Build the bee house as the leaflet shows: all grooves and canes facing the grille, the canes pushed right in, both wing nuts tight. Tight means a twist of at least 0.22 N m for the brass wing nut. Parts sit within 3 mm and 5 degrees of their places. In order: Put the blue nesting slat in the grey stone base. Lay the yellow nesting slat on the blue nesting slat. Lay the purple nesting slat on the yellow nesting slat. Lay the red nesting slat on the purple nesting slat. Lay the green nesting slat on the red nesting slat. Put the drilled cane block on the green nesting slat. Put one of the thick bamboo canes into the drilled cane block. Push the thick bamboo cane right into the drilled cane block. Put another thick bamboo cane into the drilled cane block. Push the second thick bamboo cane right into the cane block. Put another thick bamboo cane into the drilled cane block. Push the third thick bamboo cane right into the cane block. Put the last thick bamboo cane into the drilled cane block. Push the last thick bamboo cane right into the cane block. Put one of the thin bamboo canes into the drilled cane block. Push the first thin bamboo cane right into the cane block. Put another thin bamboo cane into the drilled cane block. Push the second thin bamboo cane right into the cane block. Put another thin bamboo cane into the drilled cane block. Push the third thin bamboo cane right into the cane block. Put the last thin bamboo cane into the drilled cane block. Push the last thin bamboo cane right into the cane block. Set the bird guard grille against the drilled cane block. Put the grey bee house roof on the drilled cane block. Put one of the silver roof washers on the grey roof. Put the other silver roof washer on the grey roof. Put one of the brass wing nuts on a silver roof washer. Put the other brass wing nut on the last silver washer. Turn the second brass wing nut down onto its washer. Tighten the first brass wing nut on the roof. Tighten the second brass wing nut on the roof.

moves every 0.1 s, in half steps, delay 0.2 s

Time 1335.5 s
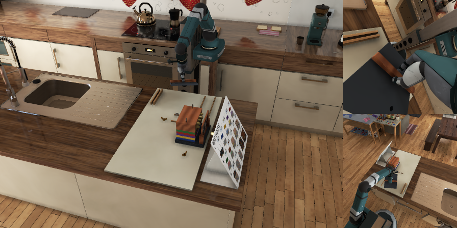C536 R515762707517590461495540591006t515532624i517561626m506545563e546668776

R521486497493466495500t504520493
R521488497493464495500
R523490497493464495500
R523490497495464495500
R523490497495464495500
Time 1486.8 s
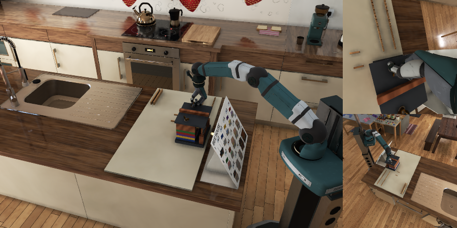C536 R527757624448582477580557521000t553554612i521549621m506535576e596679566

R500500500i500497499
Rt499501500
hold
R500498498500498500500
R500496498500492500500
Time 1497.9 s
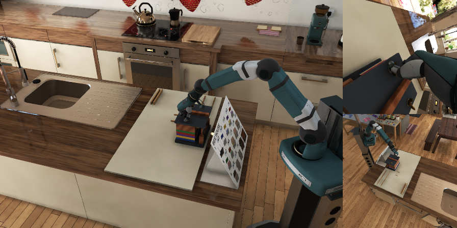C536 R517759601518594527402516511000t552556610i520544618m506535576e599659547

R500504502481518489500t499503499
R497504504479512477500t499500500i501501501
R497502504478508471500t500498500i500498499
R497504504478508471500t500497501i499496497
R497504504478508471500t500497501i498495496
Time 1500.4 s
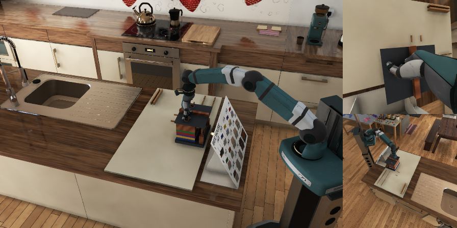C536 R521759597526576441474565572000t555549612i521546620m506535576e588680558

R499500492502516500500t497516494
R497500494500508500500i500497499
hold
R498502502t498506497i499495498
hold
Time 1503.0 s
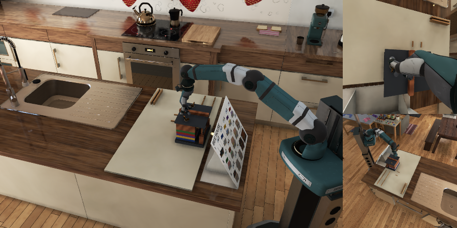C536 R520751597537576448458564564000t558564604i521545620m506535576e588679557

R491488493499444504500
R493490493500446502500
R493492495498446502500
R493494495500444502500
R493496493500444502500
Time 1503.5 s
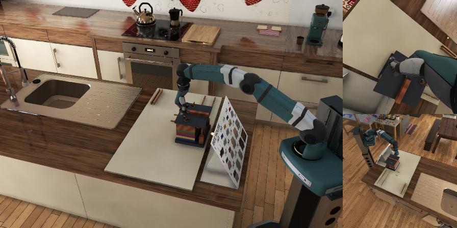C536 R519748596555577469433564538000t558564604i521545620m506535576e585682556

R495498493500446502500
R495500493500446502500
R495500493500444502500
R495498493500444502500
R495498493500446502500
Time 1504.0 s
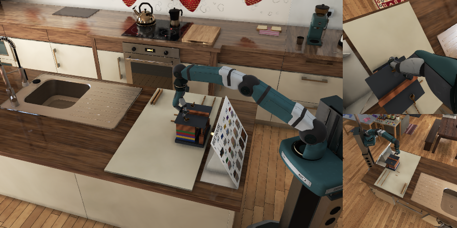C536 R517747596562579502422562495000t558564604i521545620m506535576e584683554

R497500494500446502500
R499500494500444502500
R499500494500444502500
R497500494500446502500
R497498494500446502500
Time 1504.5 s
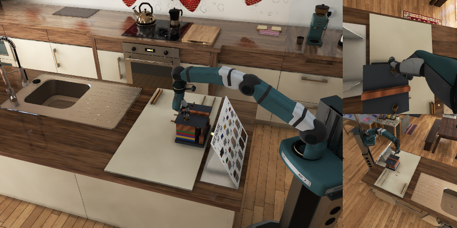C536 R516747595551580532434561456000t558564604i521545620m506535576e584680551

R499500496502444502500
R501500496502444502500
R501500496500446500500
R499500496502446500500
R499504496502444500500
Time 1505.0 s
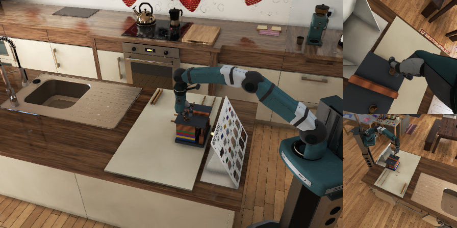C536 R514747595529580552460560431000t558564604i521545620m506535576e586674548

R500504498502444502500
R500508498502446500500
R498512500502446500500
R498516500502444500500
R500520500502444500500
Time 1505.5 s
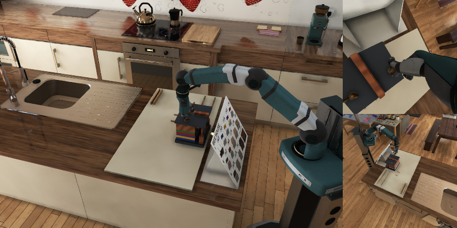C536 R513747594499579561498561421000t558564604i521545620m506535576e588669546

R500518500502448500500
R498518500502454500500
R498514500502466502500
R500510500502478500500
R502504500500490500500
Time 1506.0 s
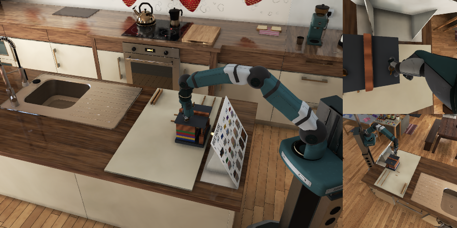C536 R511752594467578553539563432000t558564604i521545620m506535576e590667545

hold
R500498500500500500500
hold
hold
hold
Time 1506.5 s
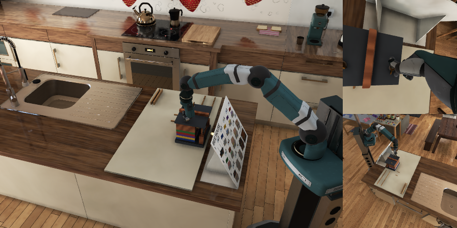C536 R511754594461578550545563437000t558564604i521545620m506535576e590667545

Rt490494507
hold
hold
hold
hold
hold
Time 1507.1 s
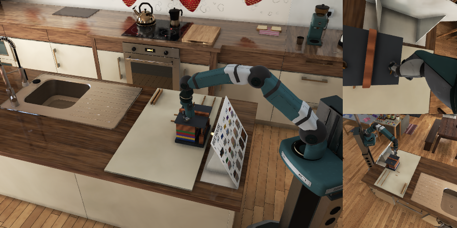C536 R511754594461577550545563437000t549559610i521545620m506535576e590667545

Rt500500501
hold
hold
R500502500500496500500t500499501
R500504500500492500500
R500506500500486498500t499499501
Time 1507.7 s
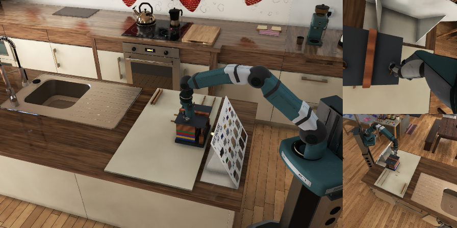C536 R511754594461577550545563437000t548558612i521545620m506535576e590667545

R502508500500482498500
R502516500500486498500
R500522500500492498500
R500522500500498500500t499500500
R500514500500504500500
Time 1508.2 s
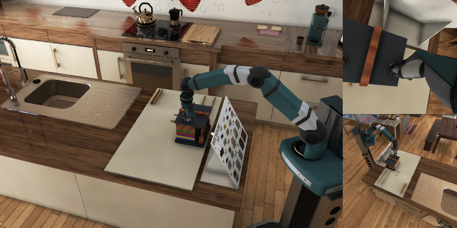C536 R511756594456578545553563443000t547557613i521545620m506535576e590667545

R500506500500512500500
R496502501500520500500t500496501
R496502503500528500500t500492502
R496502503500532500500t500490503i499500499
R496500503500534500500t501491502
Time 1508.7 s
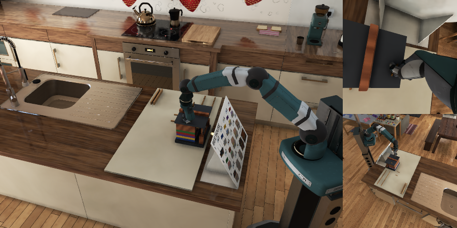C536 R511759594461578549547562438000t547555613i521545620m506535576e589669546

R493500505500536500500t500497501
R495500505500536500500t499506497i500500501
R497500506500536502500t499511496
R497498506500536502500t498514495
R497500504500534500500t497516493i501500500
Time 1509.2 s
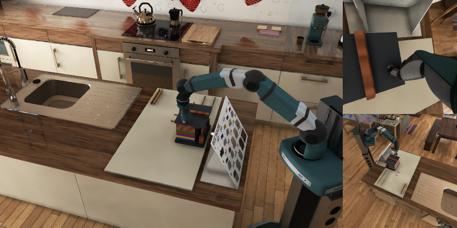C536 R510759596479579558524562425000t548549614i520545620m506535576e586673547

R497502506500534500500t497515493i501499499
R499500506500536502500t497512494i501498498
R500500502500534502500t498507497i500497497
R500500500500528500500t499500500i499496497
R500500500500520500500t500494502i499495497
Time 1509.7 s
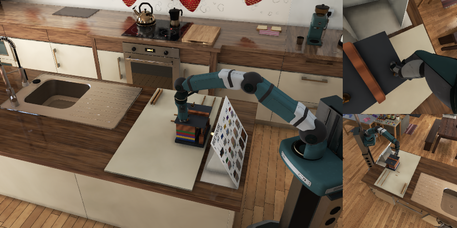C536 R510759598496579561501561421000t547559611i521547620m506535576e585676548

R500498500500514500500t500491503i499494497
hold
Rt499504498i500500501
Rt499507497i500501502
Rt498509496
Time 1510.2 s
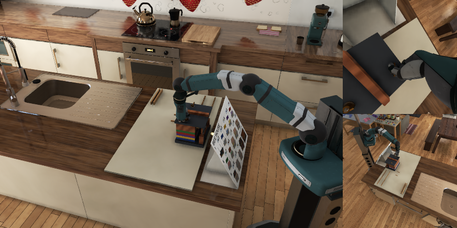C536 R510759598506579561488561422000t549552613i520545619m506535576e584678549

R502500498500502500500
R502500498500506500500i499499499
R500500500500510500500t499505498i499499498
R500500502500516500500
R500500502500524502500
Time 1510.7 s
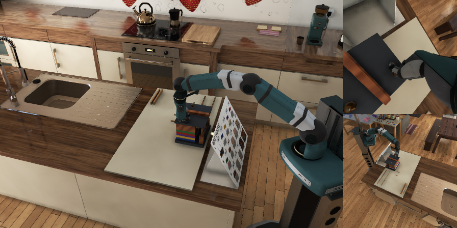C536 R511759598507579561487561422000t549555612i520546621m506535576e584678549

R501500504500528502500
R501500504500528500500
R502500502500522500500
R500500502500514500500
R500500500
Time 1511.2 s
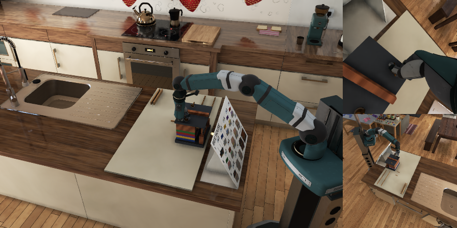C536 R511759599519580557469560427000t550554613i519547620m506535576e583680550

hold
hold
R500500500500506502500
R500500500500510502500
R502500502500518502500
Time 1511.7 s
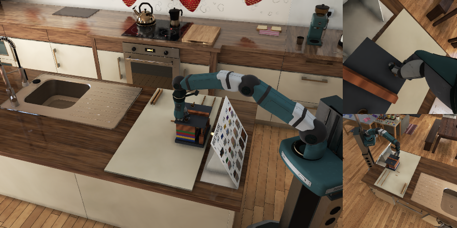C536 R511759599521580557466560428000t550554613i519547620m506535576e583681551

R502500502500526502500
R502500502500528502500
R502500502500528502500
R502500502500522500500
R502500502500514500500
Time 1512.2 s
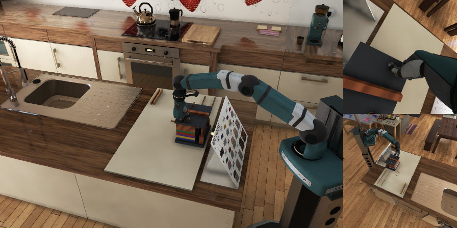C536 R512759600531580551452560436000t550554613i519547620m506535576e583681551

hold
hold
R500500500500506500500
R500500500500510500500
R502500500500514502500
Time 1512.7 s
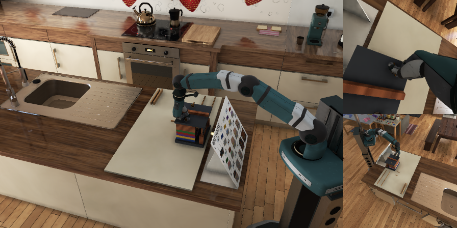C536 R512759600535580548447559440000t550553613i519547620m506535576e583682552

R502500500500518502500
R502500500500516502500
R502500500500512502500
hold
hold
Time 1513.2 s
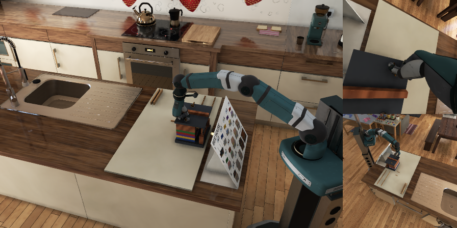C536 R513759601539581544439559447000t550553613i519547620m506535576e583682552

R500500500500504500500
R500500500500508500500
R502500500500514502500
R502500500500520502500
R502500500500516502500
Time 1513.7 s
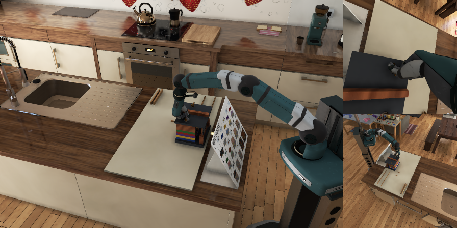C536 R513759601541581542436558450000t550553613i519547620m506535576e583682553

R502500500500512502500
hold
hold
R500500498500504502500
R502500500500508502500
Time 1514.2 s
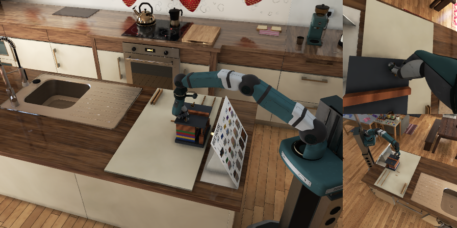C536 R514759601544582537430557457000t550553613i519547620m506535576e584682553

R502500500500514502500
R502500500499518504500
R502500500501516504500
R502500500500512502500
hold
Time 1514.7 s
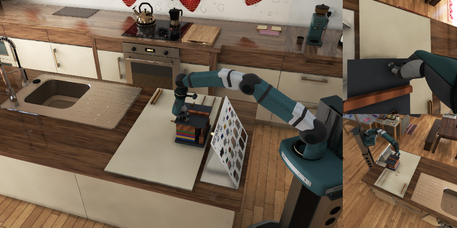C536 R514759601546582533425556464000t550553613i519547620m506535576e584681553

hold
R500500498502506502500
R502500498501510504500
R502500500501514504500
R502500500501518506500
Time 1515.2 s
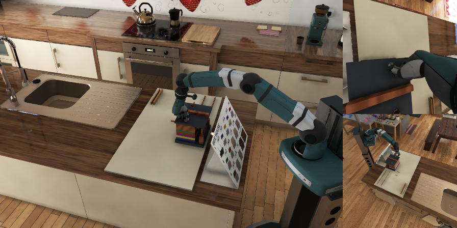C536 R514759601547583531423555469000t550553613i519547620m506535576e585680553

R504500501501516506500
R502500498501512504500
R502500498t499504498i501495499
Rt499504499i501492498
hold
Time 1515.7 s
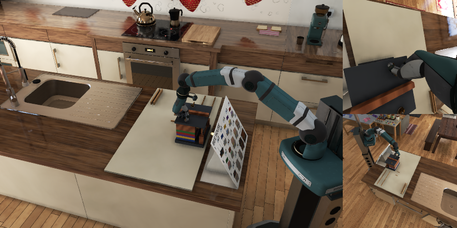C536 R515759601546585526417552478000t551552614i519548620m506535576e587676553

Rt499504499i499490496
R506502497500502500500t499504499i499490494
R506500499500506502500
R506500501501508504500
R508500499501510504500
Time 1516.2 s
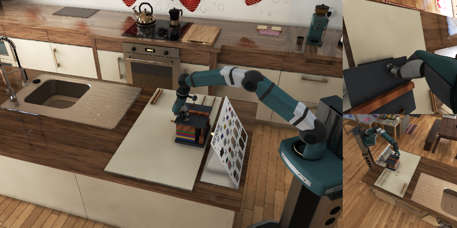C536 R514759601546585526417551479000t551549615i518545620m506535576e587676553

R508500499501508504500
R506500499502506502500
hold
R506500499500502500500
hold
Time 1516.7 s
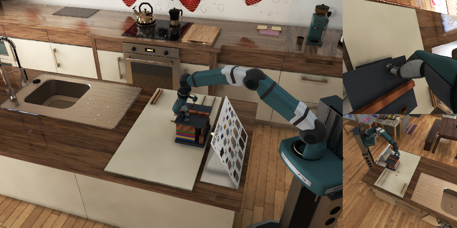C536 R515759601544586524414549485000t552548616i518546620m506535576e588674552

hold
R506500499500502502500
R508500499501504504500
R508500499501506506500
R508500499501508506500
R508500499501508506500
R508500499501506504500
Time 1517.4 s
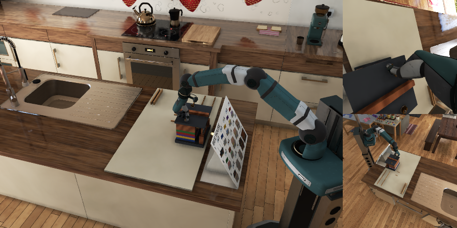C536 R515759601543587524412546487000t552548616i518546620m506535576e589672552

hold
hold
R508502499502504502500
R508502499501506506500
R510500499503506508500
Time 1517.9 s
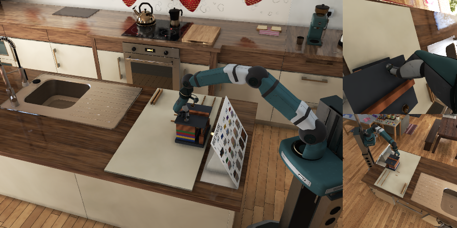C536 R515758601541588523411544491000t552547616i518547620m506535576e590670551

R510500499505508511500
R510500499503508508500
R508502499501506506500
hold
R508502499
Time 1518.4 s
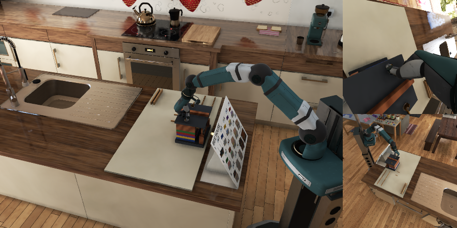C536 R515758601535590524407537497000t553546617i518548621m506535576e593666550

hold
hold
R508502499501502504500
R508502499503504506500
R510502499505506511500
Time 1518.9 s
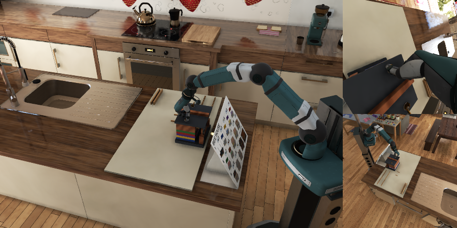C536 R515758601534591524407536498000t553546617i518548621m506535576e594666549

R510502497506508515500
R510502497504508515500t496514494i502496498
R510504499503506510500t496517493i502494496
Ri502491495
Ri501487493
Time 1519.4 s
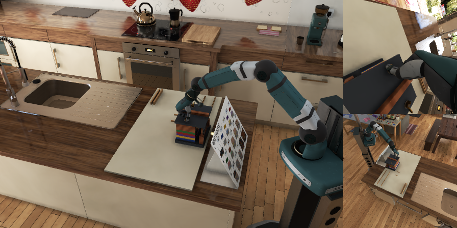C536 R516758601525593526403525505000t552546617i518550622m506535576e597661547

Ri501487493
hold
hold
R507504495499498494500t502518490i496492497
R505504495498492488500t502518490i495491497
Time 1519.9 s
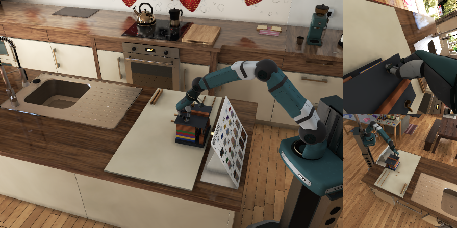C536 R516758602524593527403523505000t554545617i526551622m506535576e598660547

R501506494497482479500
R497508496496472471500t502516491i496489495
R496508497492466467500t501513492i496488493
R498504498491462464500i497488493
R498502500490464470500
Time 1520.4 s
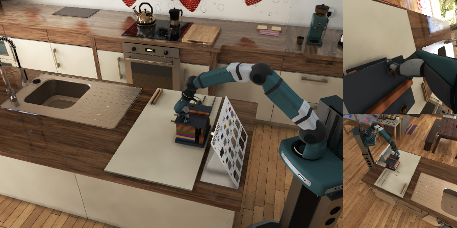C536 R514759601535589530409539488000t561558608i522547621m506535576e594665549

R498500500491470477500t497501501i500499499
R500498502494480485500
R502496502497490492500i501502500
Rt497499501i501500500
R500498500t498499501i501498499
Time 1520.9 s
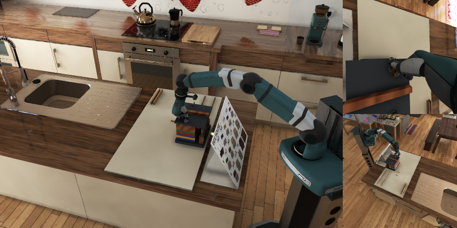C536 R514759601545583534425556464000t558564606i520546620m506535576e585679553

Ri500496499
Ri499494498
Ri499492497
Ri499491495
hold
Ri499499498
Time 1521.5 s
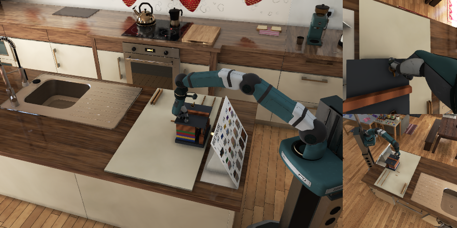C536 R514759601545582534426556463000t558562606i521546621m506535576e585680553

hold
R508494497
R506494497498500498500i498497497
R506478497i498494496
R504456497i499491495
